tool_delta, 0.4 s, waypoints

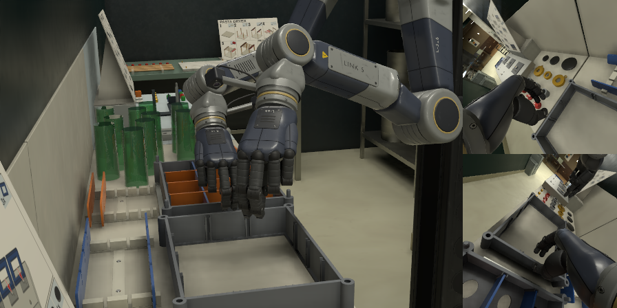R -20 398 1077, 2 100 -9, 18 -9 -98, 18, tips 15 30 124, 24 63 126, 6 63 125, -10 40 66, -21 39 59. L 26 305 805, -2 100 -7, 27 8 96, 18, tips 15 -31 124, 24 -63 125, 6 -63 125, -10 -40 66, -22 -39 60. Base. Camera 475, -1 27 96, 100 3 0

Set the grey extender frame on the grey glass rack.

R500500503500500500499t500500499i500500499m500500500r500500500l500500500 L485484598501495448499t500500500i500500500m500500500r500500500l501500499 B500500500
